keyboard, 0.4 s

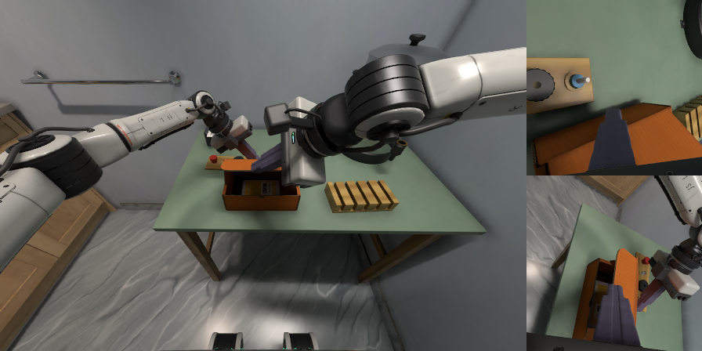R -11 268 286, -50 75 43, 1 -49 87, 0. L -17 415 471, 57 82 6, 82 -57 -1, 0. Base. Head 0 46. Camera 488, 0 72 70, 100 0 0

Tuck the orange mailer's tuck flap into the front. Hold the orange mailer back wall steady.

R> a1 f42 s2 i7
